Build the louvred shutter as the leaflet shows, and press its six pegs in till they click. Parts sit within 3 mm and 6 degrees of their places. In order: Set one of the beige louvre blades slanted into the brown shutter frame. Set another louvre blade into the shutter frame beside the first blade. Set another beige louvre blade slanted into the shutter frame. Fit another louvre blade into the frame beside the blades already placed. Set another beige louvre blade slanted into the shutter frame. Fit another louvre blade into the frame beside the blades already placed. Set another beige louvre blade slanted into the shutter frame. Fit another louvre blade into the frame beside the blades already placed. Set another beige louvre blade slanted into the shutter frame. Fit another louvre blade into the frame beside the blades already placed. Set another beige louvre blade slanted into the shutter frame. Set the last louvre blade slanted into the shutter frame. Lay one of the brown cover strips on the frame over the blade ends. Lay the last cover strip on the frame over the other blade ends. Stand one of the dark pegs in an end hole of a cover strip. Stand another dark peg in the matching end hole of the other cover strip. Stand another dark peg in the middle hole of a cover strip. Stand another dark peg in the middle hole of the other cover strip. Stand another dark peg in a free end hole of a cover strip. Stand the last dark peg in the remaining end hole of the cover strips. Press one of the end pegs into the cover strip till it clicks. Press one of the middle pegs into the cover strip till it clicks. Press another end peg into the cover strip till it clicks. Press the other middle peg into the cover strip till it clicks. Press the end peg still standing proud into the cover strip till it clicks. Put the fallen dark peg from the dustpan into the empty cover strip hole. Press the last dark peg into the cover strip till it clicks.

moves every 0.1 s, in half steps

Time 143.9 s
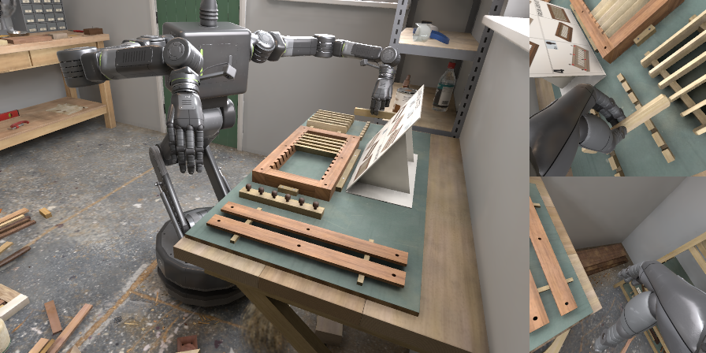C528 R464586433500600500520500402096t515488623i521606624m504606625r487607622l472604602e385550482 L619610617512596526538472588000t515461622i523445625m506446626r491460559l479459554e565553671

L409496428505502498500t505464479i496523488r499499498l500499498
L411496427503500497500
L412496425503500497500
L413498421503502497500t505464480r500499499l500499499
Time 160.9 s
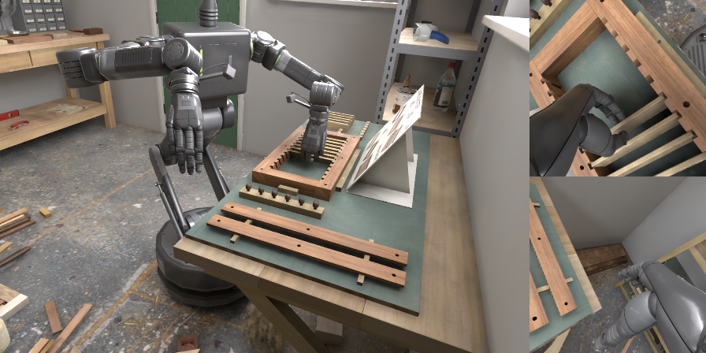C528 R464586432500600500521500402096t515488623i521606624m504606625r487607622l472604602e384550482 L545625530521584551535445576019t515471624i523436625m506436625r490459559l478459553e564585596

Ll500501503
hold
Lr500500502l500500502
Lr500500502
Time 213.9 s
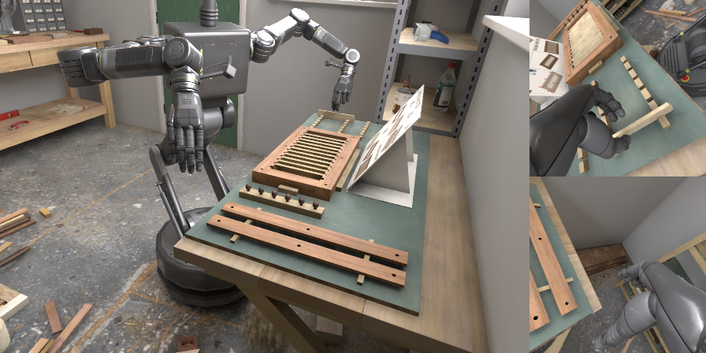C528 R464586433500600500521500402096t515488623i521606624m504606625r487607622l472604602e385550482 L587618652502600506539493592028t515475624i524432625m506431625r490460566l478460559e536534696

L501502498
hold
hold
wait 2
L499498497
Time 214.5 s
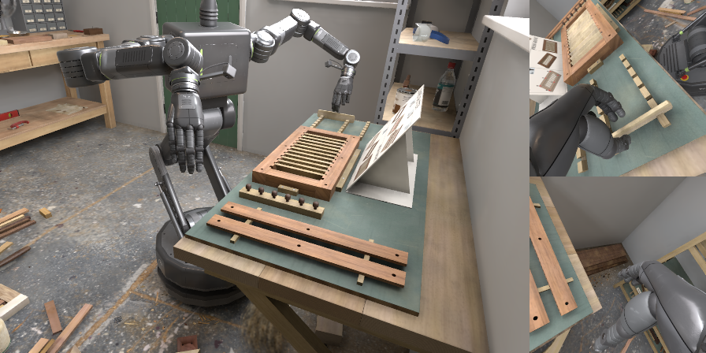C528 R464586433500600500521500402096t515488623i521606624m504606625r487607622l472604602e385550482 L587618652503600507539493592028t515475624i524432625m506431625r490460566l478460559e536534695

L498498495
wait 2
L499496497
hold
L498498499t500499500i500501500m500502500
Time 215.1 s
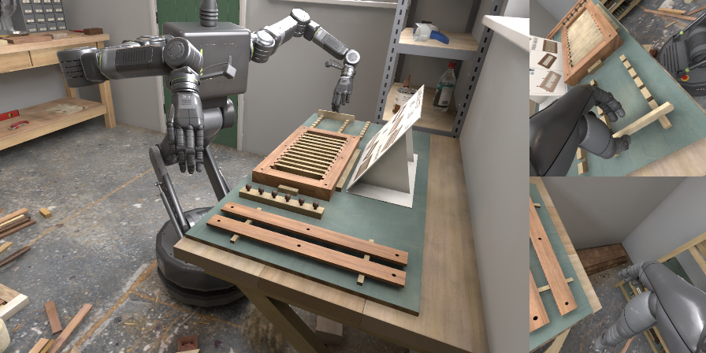C528 R464586433500600500521500402096t515488623i521606624m504606625r487607622l472604602e385550482 L587618651503600507539493592028t515475624i524432625m506431625r490460566l478460559e536534695

L498508499t500495500i500505500m500505500
L498520499m500505500
L499528497t500495500i500505500m500505500
L500528500500502500500t500495500i500505500m500505500
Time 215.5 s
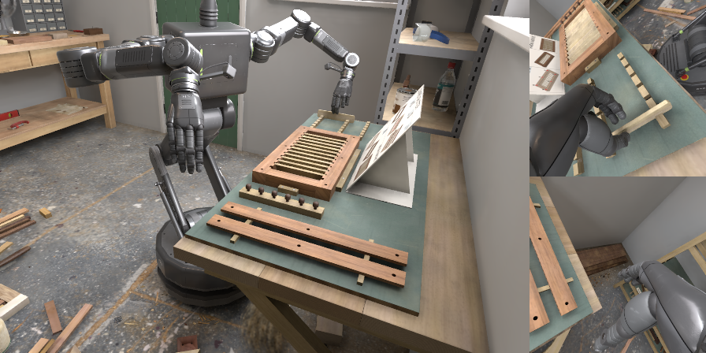C528 R464586433500600500521500402096t515488623i521606624m504606625r487607622l472604602e385550482 L587622651503600507539493592019t515470624i524437625m506437625r490460566l478460559e537536695

L500518500i500505500m500505500
Lt500495500i500505500m500505500
Lt500495500i500505500m500505500
Lt500495500i500505500m500505500
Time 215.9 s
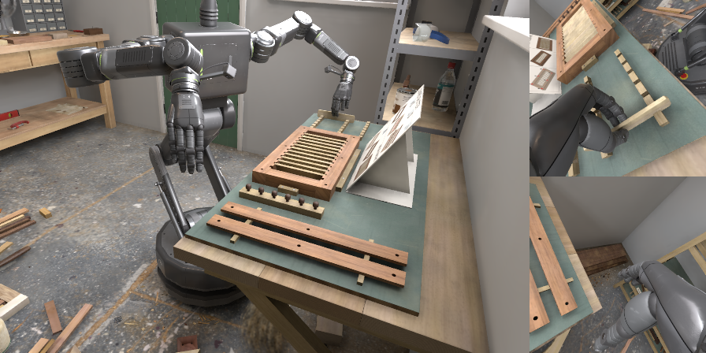C528 R464586433500600500521500402096t515488623i521606624m504606625r487607622l472604602e385550482 L587624651503600507540493591007t516465625i524443626m506443626r490460566l478460559e539537695

Lt500495500i500506500m500506500
Lt500495499i499503499m500503499
Lt502478491i497510495m499510494r500499498l500500499
Lt505463480i495517491m498517489r500500497l500500497
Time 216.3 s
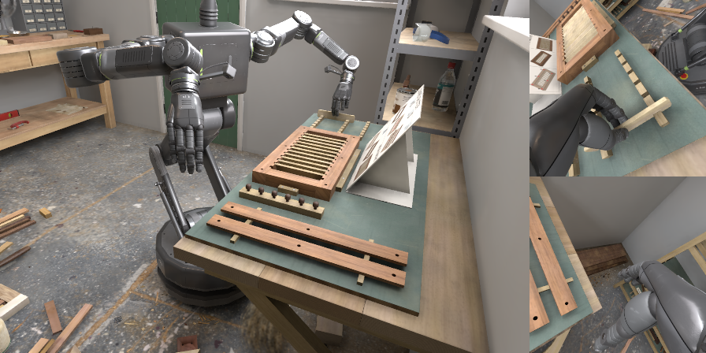C528 R464586433500600500520500402096t515488623i521606624m504606625r487607622l472604602e385550482 L587624651503600507540493591002t515463625i524445626m507445626r490460566l478460559e538536695

Lt506457474i495521489m498520487r500500497l501500497
L498496499t506459475i497522489r500500497
L498476499i499523488m498522486r500500497l501499498
L499452497i496522489r500500497l500500498
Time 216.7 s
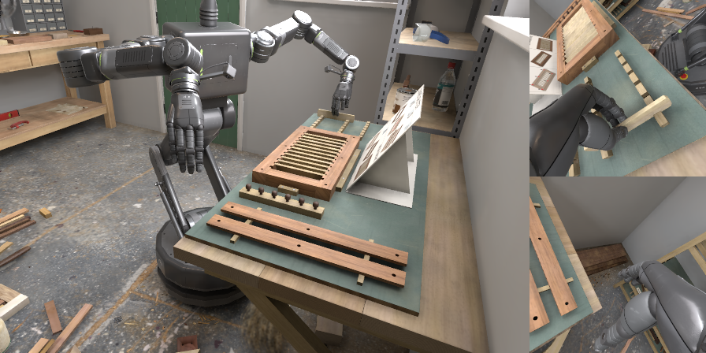C528 R464586433500600500520500402096t515488623i521606624m504606625r487607622l472604602e385550482 L587623651503600507540493591000t516461624i524446625m506446625r490460562l479460556e538536695

L493432478r500500497l500500498
L482428454503500499500r500500497l500500498
L469448424506500496500
L462476402508500496500r500499498l500499498
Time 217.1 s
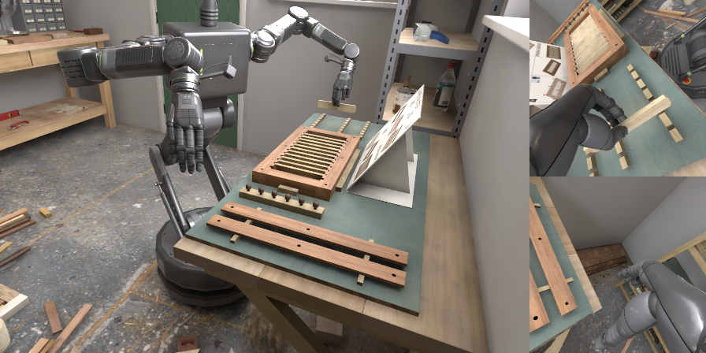C528 R464586433500600500521500402096t515488623i521606624m504606625r487607622l472604602e385550482 L584610643504600509540490591000t516461624i523445625m506446625r490460558l479460553e535531696

L458494390508500496500e526486479
L458498388506500496500e536492475
L458498388506502494500r499499499l500499499
L460498391506502494500
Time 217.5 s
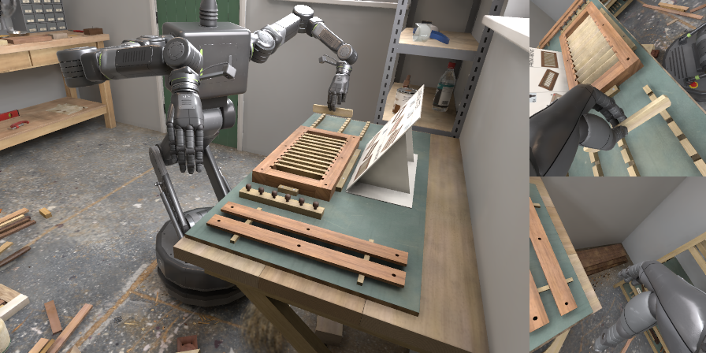C528 R464586433500600500521500402096t515488623i521606624m504606625r487607622l472604602e385550482 L576610620508599514540484590000t516461624i523445625m506446625r490459557l478459552e542530690

L457498392508500496500
L456498389508500496500r500498499
L458498390506500496500
L458498390506500496500
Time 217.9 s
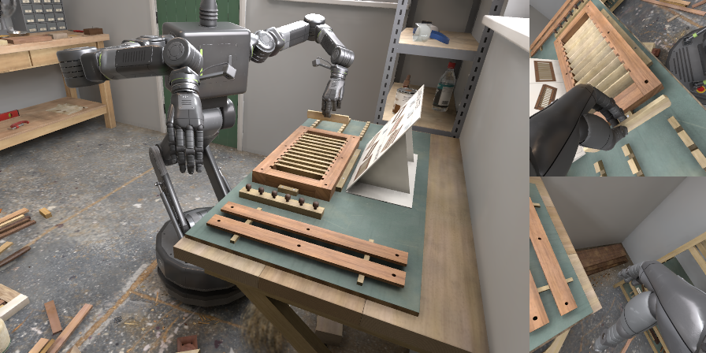C528 R464586433500600500520500402096t515488623i521606624m504606625r487607622l472604602e385550482 L567610598511597520540477589000t516461624i523445625m506446625r490457556l478458551e556539681

L459498393508500496500
L458496390508500494500
L458496390506500494500
L458496390506500494500t504460476e541604358
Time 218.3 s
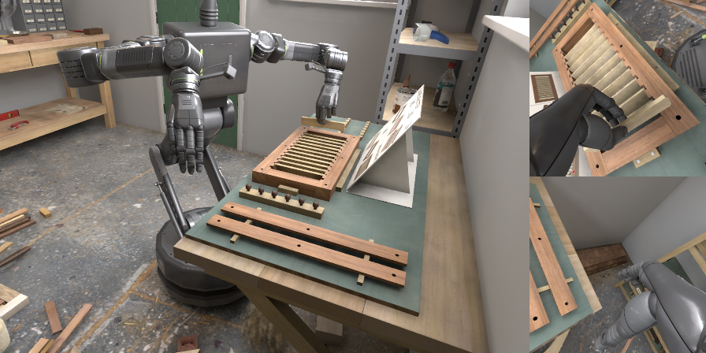C528 R464586433500600500521500402096t515488623i521606624m504606625r487607622l472604602e385550482 L559610575514596525539471587000t516461624i523445625m506446625r490457556l478458551e570566659

L455498391508500494500e528578351
L455498391508500494500
L455498391506502496500
L457498392506502496500
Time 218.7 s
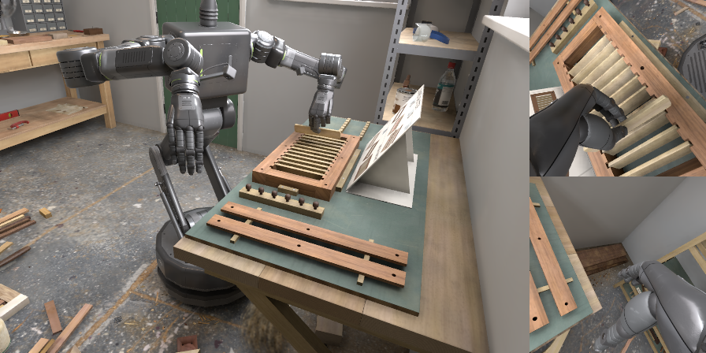C528 R464586432500600500520500402096t515488623i521606624m504606625r487607622l472604602e385550482 L550609552518594531538465585000t516461624i523445625m506446625r490457556l478458551e573579628

L456498394506502494500
L456498394506500494500
L456498394506500494500
L456498394506502496500
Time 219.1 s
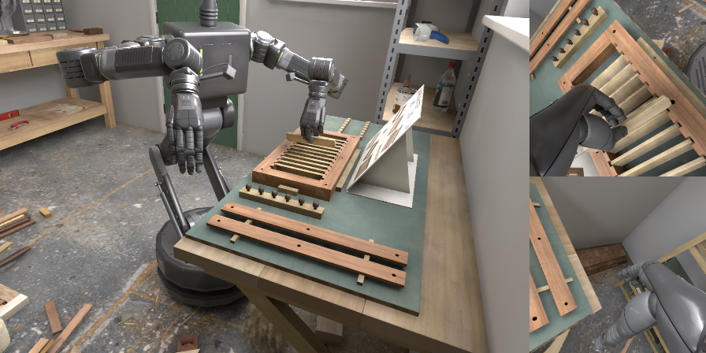C528 R464586432500600500520500402096t515488623i521606624m504606625r487607622l472604602e384550482 L542609530521591536537458583000t516461624i523445625m506446625r490457556l478458551e568580600

L456498394506502496500
L458498395506502494500
L459498393506502494500
L458498395506500496500e434448399
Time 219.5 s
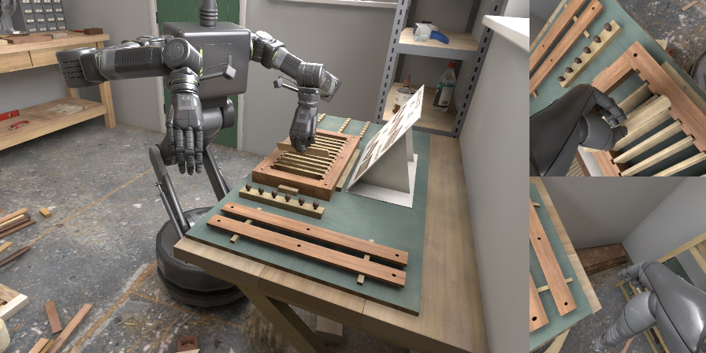C528 R464586432500600500520500402096t515488623i521606624m504606625r487607622l472604602e384550482 L533609507525588541536452580000t516461624i523445625m506446625r490457556l478458551e556576576

L460500395506500496500e423440404
L464500396506500496500
L474512428503502497500
L490526467501502498500
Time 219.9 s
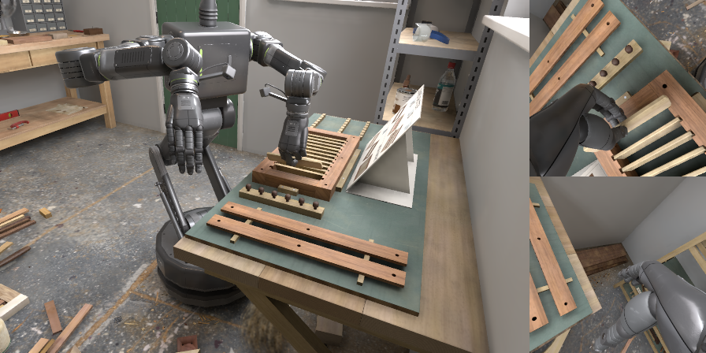C528 R464586432500600500520500402096t515488623i521606624m504606625r487607622l472604602e384550482 L525610487528584546535446577000t516461624i523445625m506446625r490457556l478458551e538566558

L505524493t503460476e490500492
hold
hold
hold
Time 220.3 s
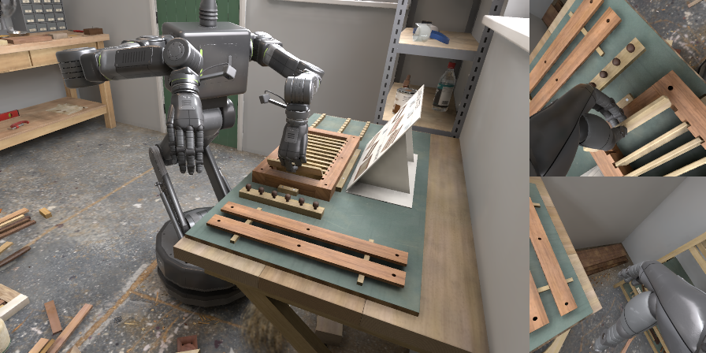C528 R464586432500600500521500402096t515488623i521606624m504606625r487607622l472604602e384550482 L526613486528584546535447577000t515461624i523445625m506445625r490457556l478458551e537566557

hold
hold
hold
L502498507
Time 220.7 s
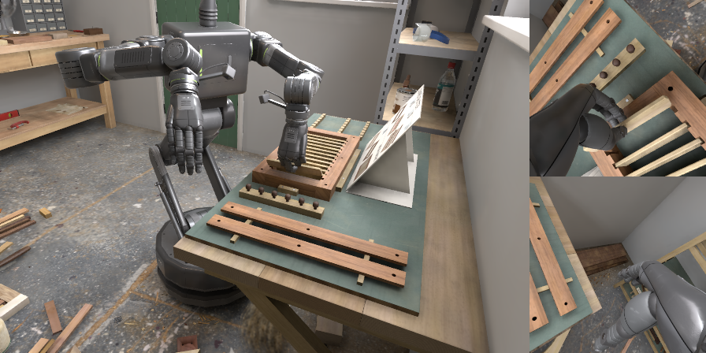C528 R464586432500600500520500402096t515488623i521606624m504606625r487607622l472604602e384550482 L525613486528584545535447577000t515461624i523445625m506445625r490457556l478458551e537566557

L501498509
hold
hold
hold
L501500503503500499500
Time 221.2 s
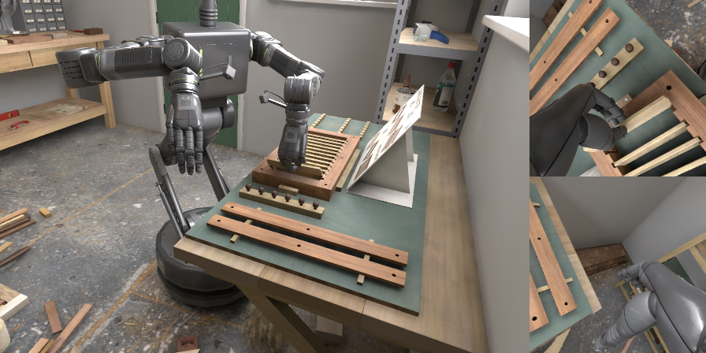C528 R464586432500600500521500402096t515488623i521606624m504606625r487607622l472604602e384550482 L526614487528584546535447577000t515461624i523445625m506445625r490457556l478458551e538566558

L503500503e494488492
L505502504504498499500e494486494
L505502504504498499500e492488493
L504506508
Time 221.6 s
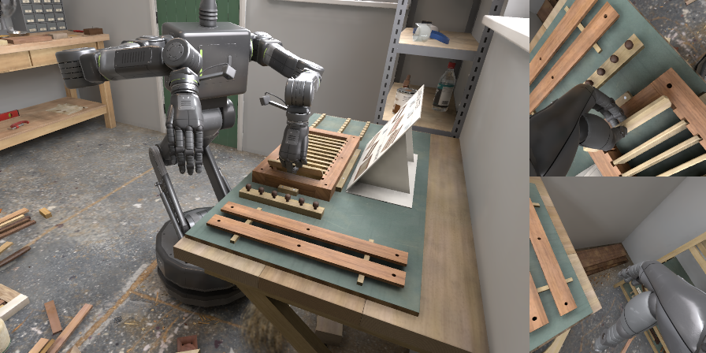C528 R464586432500600500521500402096t515488623i521606624m504606625r487607622l472604602e384550482 L526614487528583548534444576000t515461624i523445625m506445625r490457556l478458551e537564557

L504510512
L505516517
L506516515
L502512511500498500500
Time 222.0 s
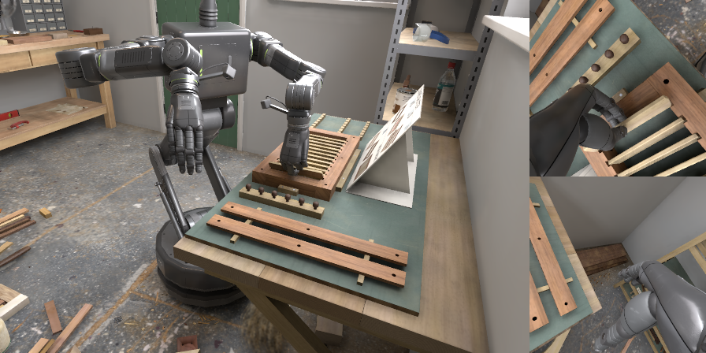C528 R464586432500600500521500402096t515488623i521606624m504606625r487607622l472604602e384550482 L527618489528583549534444576000t515461624i523445625m506445625r490457556l478458551e539566559

L499508510501498503500
L501506509502496505500
L503506510504494508500
L504504508502494507500
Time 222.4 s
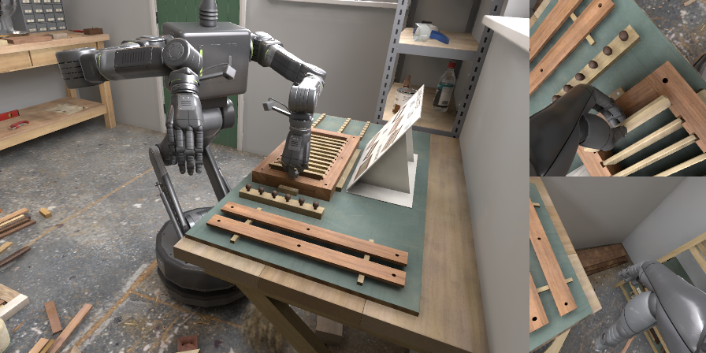C528 R464586432500600500521500402096t515488623i521606624m504606625r487607622l472604602e384550482 L528620490524583551533444576000t515461624i523445625m506445625r490457556l478458551e540568559

L502500505502496507500
hold
hold
hold
Lt501469484i497517492m499517490
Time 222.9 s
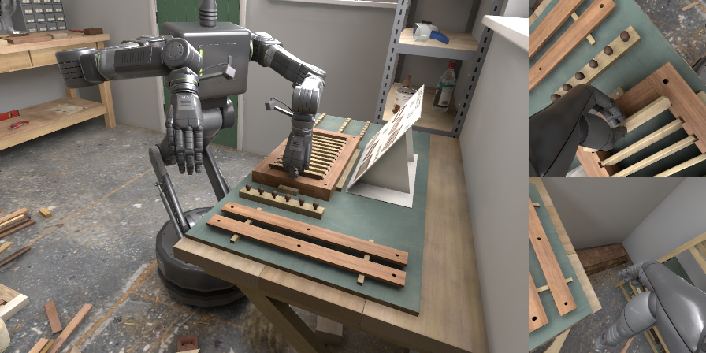C528 R464586432500600500520500402096t515488623i521606624m504606625r487607622l472604602e384550482 L528620491521583552534444576000t515461624i523445625m506446625r490457556l478458551e540568559

L501500503t500489496i499506498m500506497
Lt500501500i499499500m500499500
Li497498500m500498500
Lt500500499i499498500m500497500
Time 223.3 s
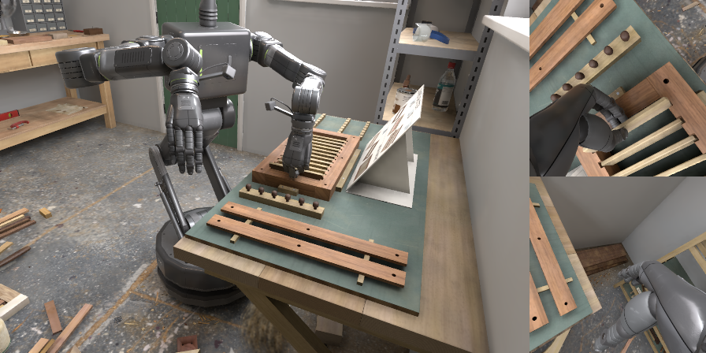C528 R464586432500600500521500402096t515488623i521606624m504606625r487607622l472604602e384550482 L528620491521583552534444576004t515464625i524445625m506445625r490457556l478458551e540568559

Lt500500499i500497500m500497500
Lt500504499i500493500m500493500r500501501l500501501
Lt500507500i500489500m500488501r500501502l500500503
Lt500507500i500489500m500487501r500502506l500501504
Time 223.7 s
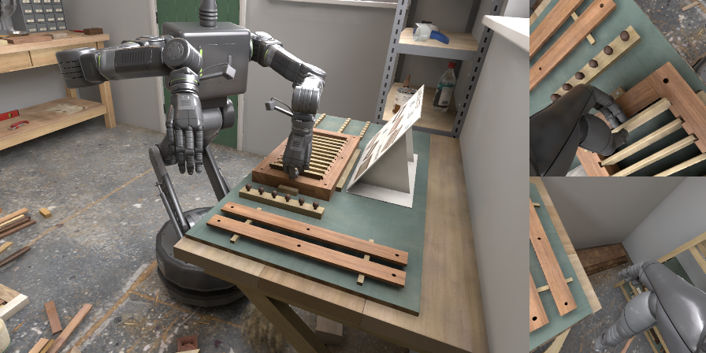C528 R464586432500600500521500402096t515488623i521606624m504606625r487607622l472604602e384550482 L528620491521583552534444576011t515468624i523441624m506443623r490458557l478459552e540568559

Lt500503501i500490501m500487503r500501504l501503504
Li501491502m501487503r500501507l501502505
Lm501488503r500501505
L500502500m501488503r500501503
